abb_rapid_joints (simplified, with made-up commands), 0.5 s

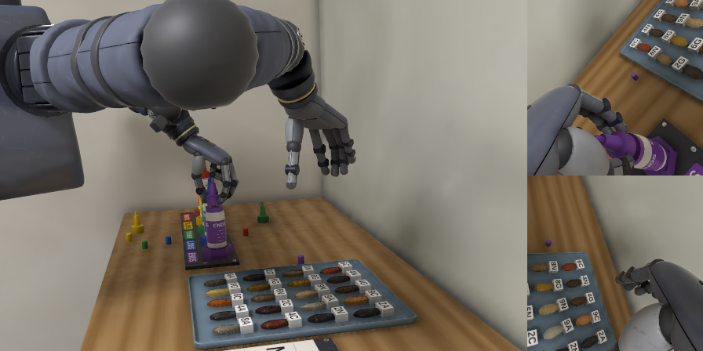R joints 89 94 -85 136 -105 60 -150, 406 -315 237, 0 0 -100, 96 30 0, 96, tips 15 -12 123, 21 106 124, 4 106 125, -13 107 122, -28 104 102. L joints 92 40 -108 122 54 -48 51, 451 47 140, -1 1 -100, -70 72 1, 22, tips 16 -26 125, 24 -62 125, 6 -63 125, -10 -43 56, -22 -42 51. Torso joints 764. Base. Camera -173 -949 395, 60 78 -18, 79 -61 -5
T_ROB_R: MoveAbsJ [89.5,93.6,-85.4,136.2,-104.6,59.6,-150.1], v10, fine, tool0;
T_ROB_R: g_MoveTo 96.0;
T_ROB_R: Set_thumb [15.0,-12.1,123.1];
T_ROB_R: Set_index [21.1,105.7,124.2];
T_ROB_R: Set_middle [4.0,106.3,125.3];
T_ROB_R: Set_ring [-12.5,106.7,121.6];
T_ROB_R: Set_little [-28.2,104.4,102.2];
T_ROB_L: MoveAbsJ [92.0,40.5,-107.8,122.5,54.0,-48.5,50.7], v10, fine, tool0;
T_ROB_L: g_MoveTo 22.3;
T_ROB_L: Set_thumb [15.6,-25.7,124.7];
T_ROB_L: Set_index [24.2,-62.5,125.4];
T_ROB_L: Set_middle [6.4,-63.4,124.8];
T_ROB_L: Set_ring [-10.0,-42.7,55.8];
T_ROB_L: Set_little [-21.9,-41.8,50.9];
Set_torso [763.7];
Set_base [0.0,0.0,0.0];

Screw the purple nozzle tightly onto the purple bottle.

T_ROB_R: MoveAbsJ [89.7,93.3,-85.5,136.1,-104.6,59.8,-150.0], v10, fine, tool0;
T_ROB_L: MoveAbsJ [96.8,39.5,-113.4,110.2,101.8,-35.0,-21.7], v100, fine, tool0;
T_ROB_L: g_MoveTo 7.2;
T_ROB_L: Set_thumb [17.3,-46.6,119.1];
T_ROB_L: Set_index [22.0,-50.6,121.5];
T_ROB_L: Set_middle [6.4,-54.5,121.8];
T_ROB_L: Set_ring [-10.5,-42.1,55.9];
T_ROB_L: Set_little [-21.5,-41.8,50.9];
